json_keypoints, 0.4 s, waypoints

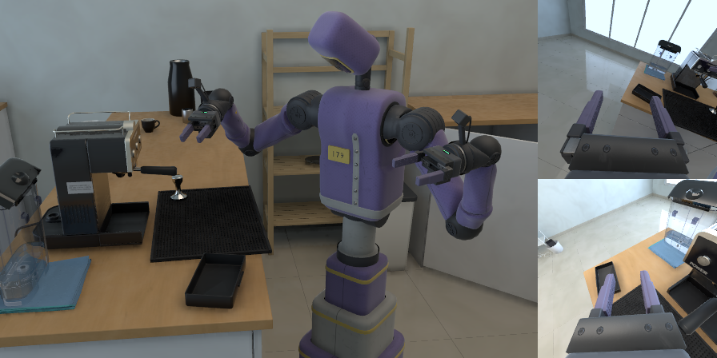R 352 -282 284, 90 30 -32, 31 -95 -5, 36. L 276 250 294, 86 -49 -11, -48 -87 14, 68. Camera 1179 636 635, -72 -59 -35, -63 78 -1
{"right": {"points": [244.3, -319.1, 322.5, 343.3, -255.8, 285.3, 360.4, -309.1, 282.5]}, "left": {"points": [172.5, 309.3, 306.7, 255.0, 211.9, 299.6, 297.1, 288.2, 287.5]}}

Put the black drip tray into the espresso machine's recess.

{"right": {"points": [291.6, -267.5, 292.7, 394.9, -227.0, 239.1, 398.5, -282.6, 233.2]}, "left": {"points": [172.6, 308.6, 306.2, 255.1, 211.2, 299.1, 297.2, 287.5, 287.0]}}
